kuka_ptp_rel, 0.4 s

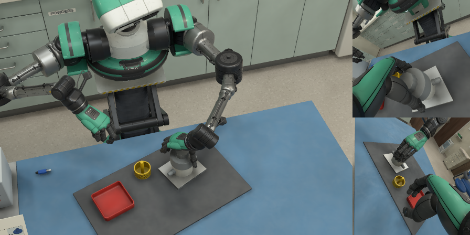R joints 88 67 -53 123 96 -76 5, 450 -158 1028, 1 0 -100, 64 77 1, 33, tips 15 23 125, 24 70 125, 6 71 125, -10 40 66, -21 39 60. L joints 107 22 -93 58 131 -104 -107, 534 90 951, 1 -2 -100, 84 54 -1, 96, tips 15 9 124, 21 -101 126, 4 -103 125, -13 -103 122, -28 -102 104. Torso joints 189. Base. Camera 1546 -168 2294, -65 15 -74, 24 97 -1

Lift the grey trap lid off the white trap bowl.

R: PTP_REL {A1 0.11, A2 0.03, A3 0.10, A4 -0.05, A5 0.13, A6 -0.10, A7 -0.04}
L: PTP_REL {A1 -0.14, A2 -1.24, A3 -0.01, A4 -1.19, A5 -0.98, A6 -1.61, A7 -2.53}
SET_torso({t1 -0.9})
